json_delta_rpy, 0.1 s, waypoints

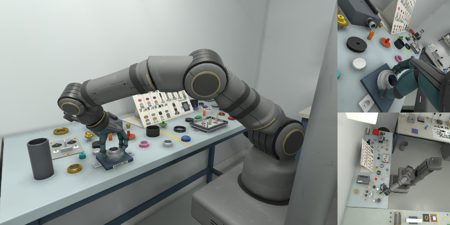R 418 295 33, 0 0 -100, 22 -98 0, 52, tips 14 6 105, 20 71 106, 6 71 105. Base. Camera -101 502 314, 74 -62 -27, -64 -77 2

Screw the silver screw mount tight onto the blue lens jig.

{"arm": {"position": {"x": -0.6, "y": -0.2, "z": 0.2}, "rotation": {"roll": 0.3, "pitch": -0.1, "yaw": 25.8}, "grip": 0.73, "thumb": {"thumb_x": 0.5, "thumb_y": -3.5, "thumb_z": 0.0}, "index": {"index_x": 0.1, "index_y": 4.2, "index_z": 0.0}, "middle": {"middle_x": 0.0, "middle_y": 3.6, "middle_z": 0.1}}, "base": {"forward": -0.1, "left": 0.1, "turn_left": 0.0}}
